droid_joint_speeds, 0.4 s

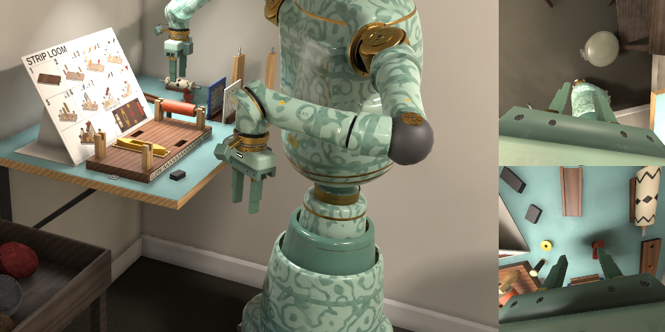R joints 41 113 -68 104 122 -63 -127, 265 -602 102, 0 1 -100, -70 -71 -1, 56. L joints 66 66 -60 117 116 -116 100, 431 325 125, 0 0 -100, 26 -97 1, 43. Torso joints 287. Base. Camera 957 1424 741, -40 -82 -40, -91 40 7

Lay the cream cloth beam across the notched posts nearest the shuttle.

[0.16, -0.19, -0.35, -0.89, 0.46, -0.09, -0.91, 0.46, 0.00, 0.00, 0.00, 0.00, 0.00, 0.00, 0.00, 0.61, 0.000, 0.000, 0.000, 0.000]
